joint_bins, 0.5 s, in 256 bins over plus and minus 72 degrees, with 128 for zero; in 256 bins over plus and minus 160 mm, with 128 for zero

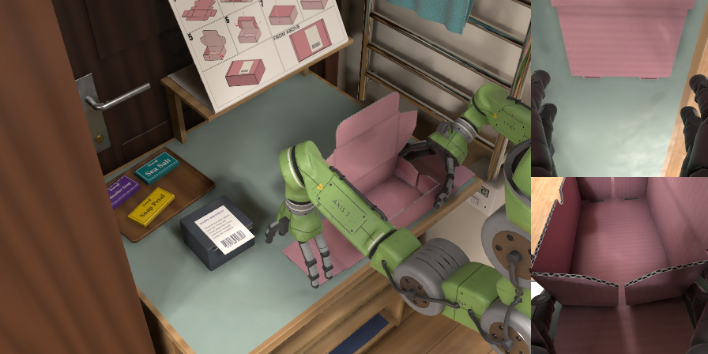R joints 19 2 52 23 100 -121 22, 518 -124 35, 4 88 -47, 100 -5 -1, 126, tips 18 -80 139, 18 74 144, -18 74 144, -18 -72 146. L joints 2 -10 67 44 42 -127 42, 520 226 47, 0 5 -100, -100 0 0, 126, tips 18 74 147, 18 -74 147, -18 -74 147, -18 74 147. Torso joints 711. Base. Camera -138 783 1140, 57 -42 -71, -62 -78 -4

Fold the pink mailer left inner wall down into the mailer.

132 137 121 116 140 123 123 246 128 128 128 128 128 128 128 128 128 128 128 128 128 130 119 130 124 135 124 225 128 118 128 128 138 128 128 138 128 128 119 128 125 128 128 128
